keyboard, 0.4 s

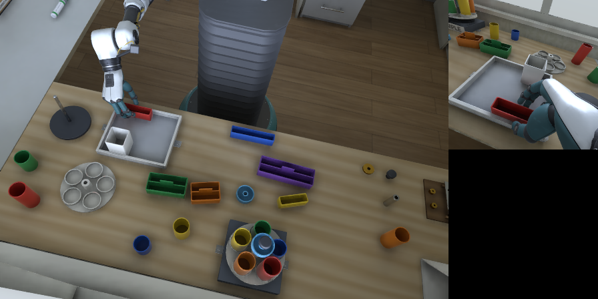R -228 936 638, 41 91 -10, -22 -1 -98, 34, tips 16 22 124, 24 71 125, 6 71 125, -10 41 60, -22 40 54. Base. Camera 1737, 7 88 47, 100 -8 0

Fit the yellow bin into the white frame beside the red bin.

> a12 r35 w3 k1 e2 l3 x15 thumb -1 10 0 index -1 -5 0 middle 0 -10 0 ring 0 -1 4 little 0 -1 3
